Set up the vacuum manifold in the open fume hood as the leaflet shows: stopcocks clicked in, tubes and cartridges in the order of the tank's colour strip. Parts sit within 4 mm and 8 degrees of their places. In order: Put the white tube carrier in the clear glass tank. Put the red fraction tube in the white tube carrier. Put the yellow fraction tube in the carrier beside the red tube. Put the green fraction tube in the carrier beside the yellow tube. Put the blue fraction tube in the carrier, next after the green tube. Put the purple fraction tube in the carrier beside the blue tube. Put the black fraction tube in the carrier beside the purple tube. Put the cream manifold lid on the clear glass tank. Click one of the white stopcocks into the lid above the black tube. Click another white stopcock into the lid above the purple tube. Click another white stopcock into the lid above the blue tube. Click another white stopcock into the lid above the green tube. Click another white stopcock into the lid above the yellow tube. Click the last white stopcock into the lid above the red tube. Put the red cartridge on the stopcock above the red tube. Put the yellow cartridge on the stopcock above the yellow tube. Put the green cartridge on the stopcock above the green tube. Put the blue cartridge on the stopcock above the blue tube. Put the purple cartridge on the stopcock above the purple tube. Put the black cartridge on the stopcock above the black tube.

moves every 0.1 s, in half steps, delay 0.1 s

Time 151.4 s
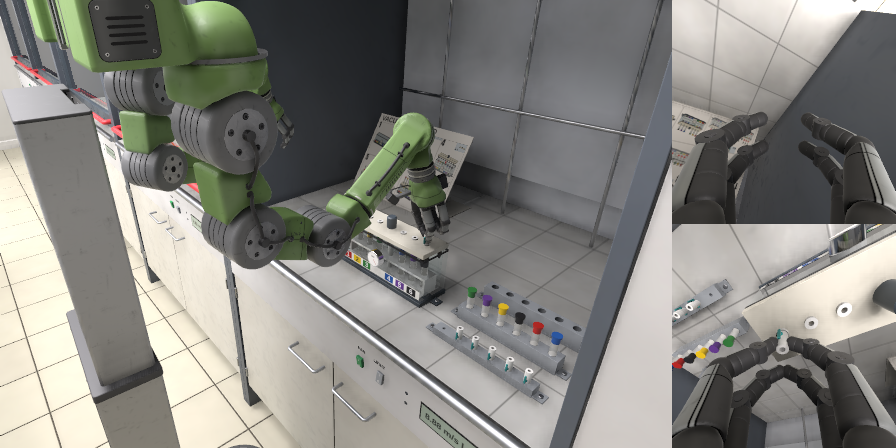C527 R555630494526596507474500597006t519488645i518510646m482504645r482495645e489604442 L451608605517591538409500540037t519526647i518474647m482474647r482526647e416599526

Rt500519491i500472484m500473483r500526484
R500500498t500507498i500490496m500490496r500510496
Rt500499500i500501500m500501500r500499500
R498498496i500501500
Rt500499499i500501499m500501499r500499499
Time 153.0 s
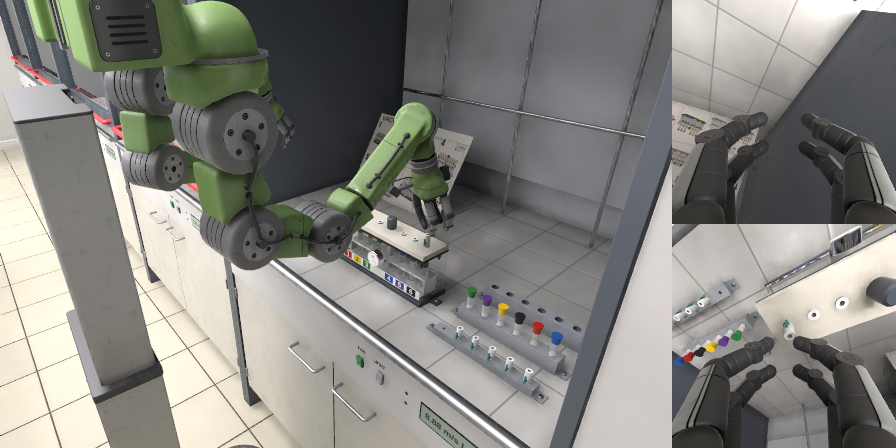C527 R555624490526596507474500597020t519482646i518518647m482518647r482482647e490601441 L451608606517591538409500541037t519526647i518474647m482474647r482526647e416599526

R507500405500502500500
R511520401
R516536408498502502500e484522455
R521556422498504502500e483524463
R524570434e487532469 Le502498502
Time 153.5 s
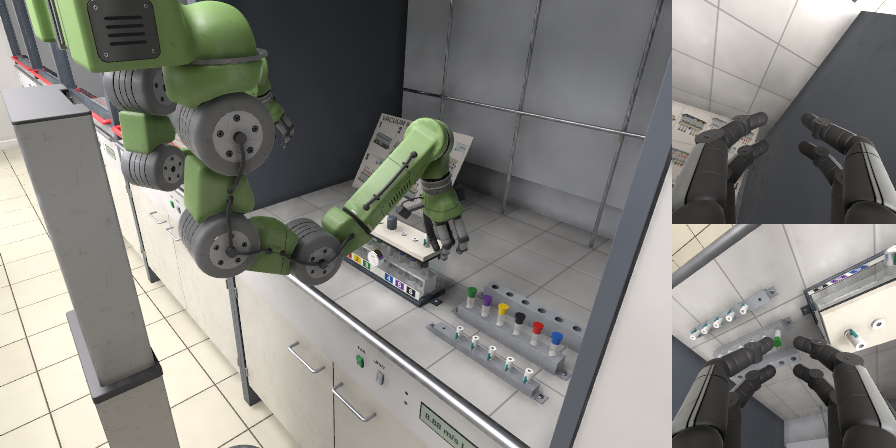C527 R558628467525596507475500597021t519482646i518518647m482518647r482482646e485605429 L451608605517591538409500541037t519526647i518474647m482474647r482526647e416599527

R525578444
R525578448500502500500
R526576451
R522572456500502498500
R517556464500502498500
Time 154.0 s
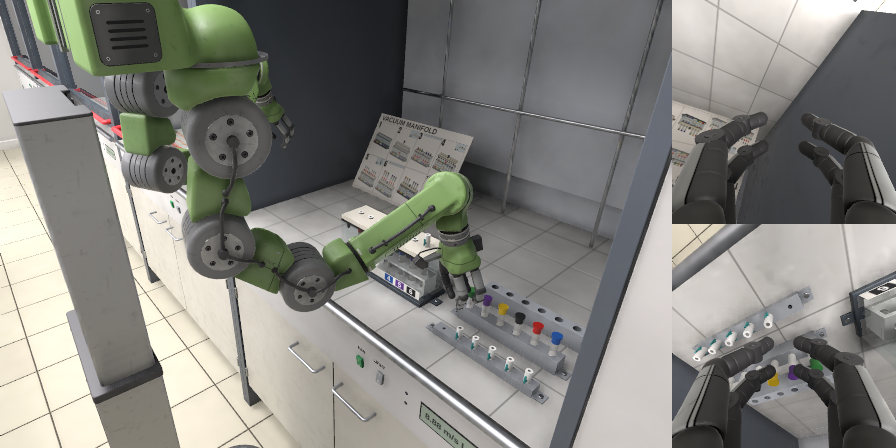C527 R566649452525597506477500597021t519482646i518518647m482518647r482482646e483614422 L451608605517591538409500541037t519526647i518474647m482474647r482526647e416599526

R512538475
R505518488
hold
R498500498
hold
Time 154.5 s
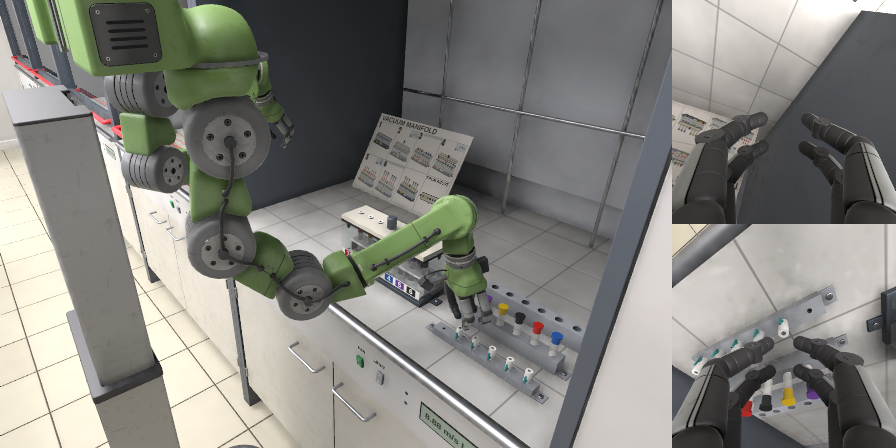C527 R568656448525597506478500597021t519482646i518518647m482518647r482482646e482617420 L451608605517591538409500541037t519526647i518474647m482474647r482526647e416599526

R498500498
R498510498500502500500
R496524498
R496528498
R498524498
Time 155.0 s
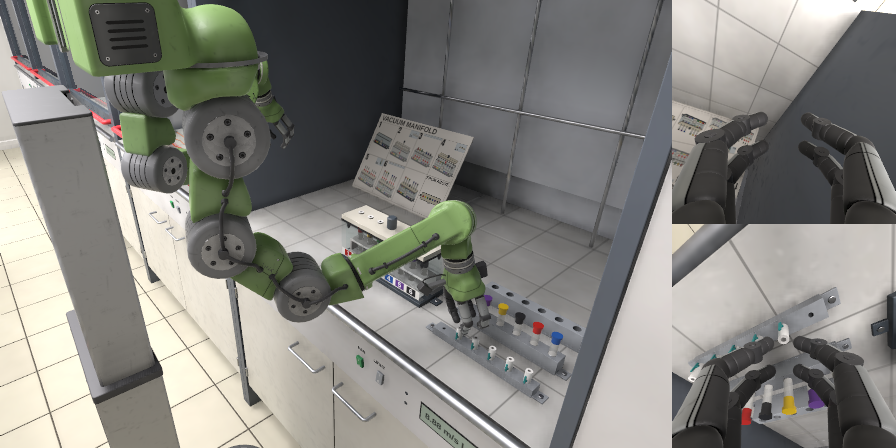C527 R568660448525597506478500598021t519482646i518518647m482518647r482482646e481617420 L451608605517591538409500541037t519526647i518474647m482474647r482526647e416599526

R498514498
R498504498
hold
Rt500502500i500496500m500497500r500502500
Rt500504500i500494500m500495500r500505500
Rt500504500i500494500m500495500
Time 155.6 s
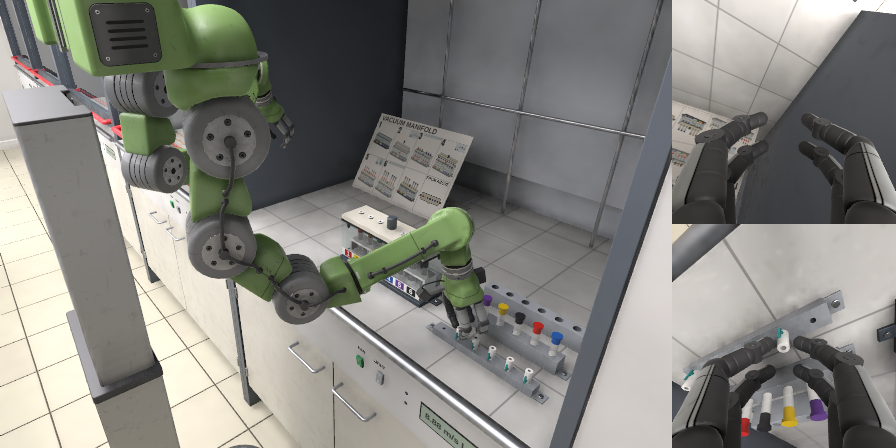C527 R567663448525597506478500598020t519482646i518518647m482518647r482482646e480618420 L451608605517591538409500541037t519526647i518474647m482474647r482526647e416599526

Rt500504500i500494500m500495500r500505500
Rt500504500i500494500m500495500r500505500
Rt500499500i500499499m500495500r500505500
Rt500499500m500494500r500505500
Rm500494500r500505500
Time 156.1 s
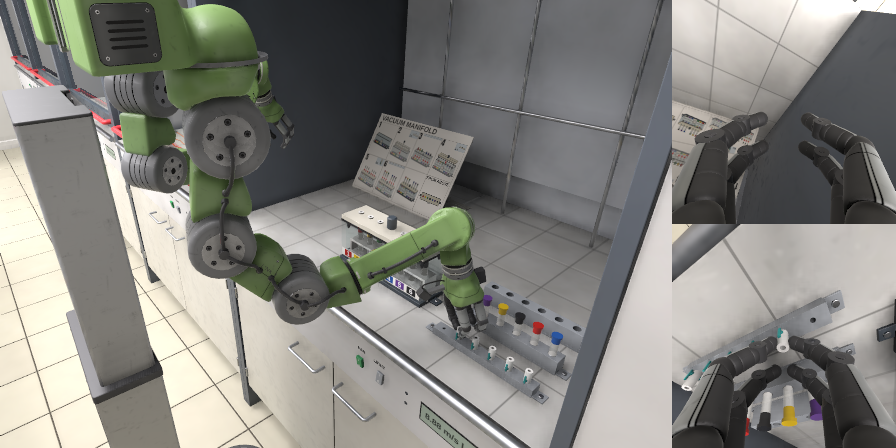C527 R567663448525597506478500598010t519486647i518512648m482510647r482490647e480618420 L451608605517591538409500541037t519526647i518474647m482474647r482526647e416599526

Rr500505500
Rt500511496i500485494m500487493r500513494
Rt500520490i500472485m500474483r500526484
Rt500526485i500463476m500465474r500534474
Ri500465477m500467476r500533476
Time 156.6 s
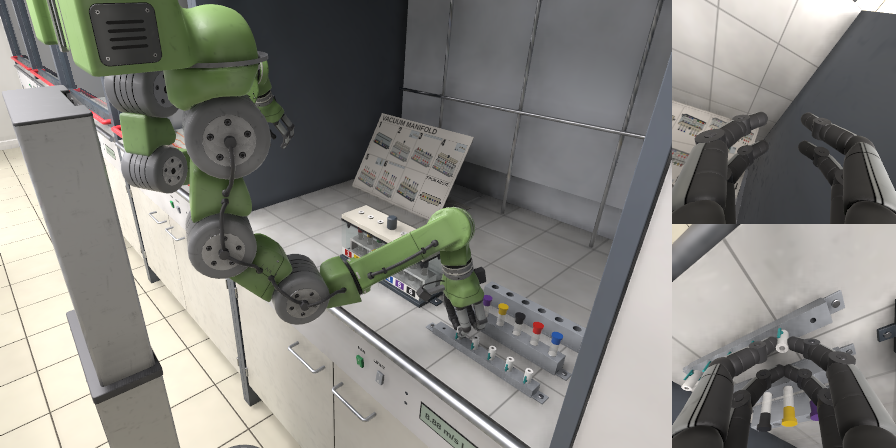C527 R568663448525597506478500598007t519487646i518510646m482505646r482495646e480618420 L451608605517591538409500541037t519526647i518474647m482474647r482526647e416599526

Ri500464477m500466476
Rt500524487
hold
hold
R500478498
R498456500
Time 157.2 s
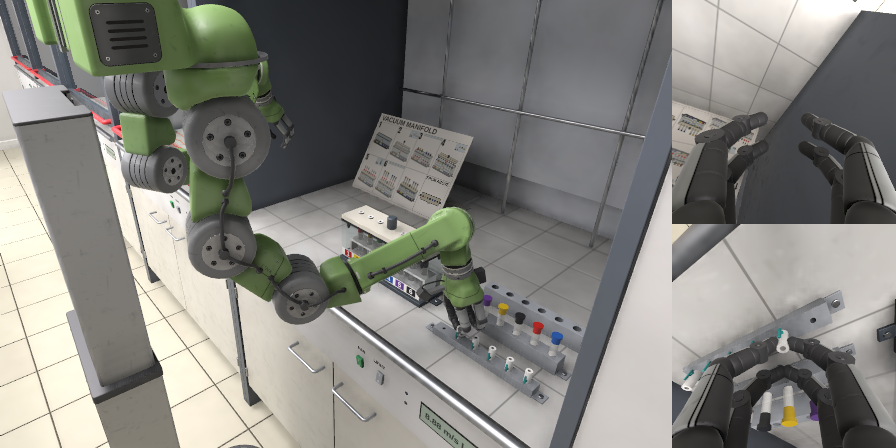C527 R567663448525597506478500598006t519488645i518510646m482505646r482495645e480618420 L451608605517591538409500541037t519526647i518474647m482474647r482526647e416599526

R491438511
R486424523
R479414536
R474412545
R470410549
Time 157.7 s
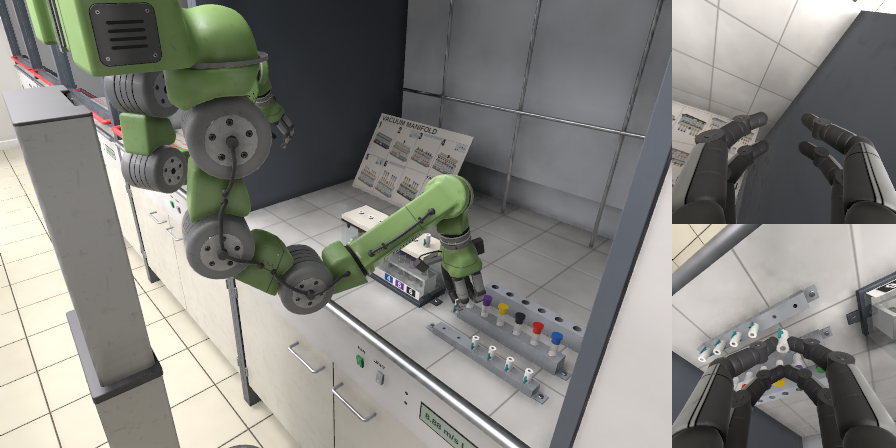C527 R565645453526596506478500598006t519488645i518510646m482505646r482495645e482614422 L451608605517591538409500540037t519526647i518474647m482474647r482526647e416599526

R470412551
R471420559
R470430569
R471446581500498502500e512452539
R472466591e508458543 Le500498498
